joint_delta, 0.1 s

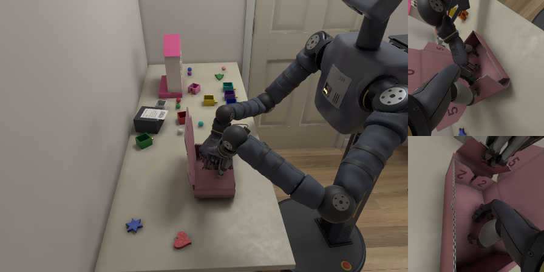R joints 32 12 -38 93 33 -72 -10, 546 -11 17, 5 -3 -100, 64 77 1, 35, tips 14 20 123, 23 71 125, 6 68 124, -10 42 56, -22 42 51. L joints 54 34 -50 96 72 -82 -52, 550 129 118, 26 18 -95, 5 98 20, 0, tips 15 -45 121, 23 -55 124, 7 -58 125, -10 -42 56, -22 -42 51. Torso joints 710. Base. Camera 699 831 849, -11 -78 -62, -99 16 -2

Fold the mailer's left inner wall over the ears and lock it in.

R488502496474501528483485t502511499i500498500m500500500r500500500l500500500 L450546562465590550404500t507472483i497515492m497521487r500499500l500500500 T499 B500500500
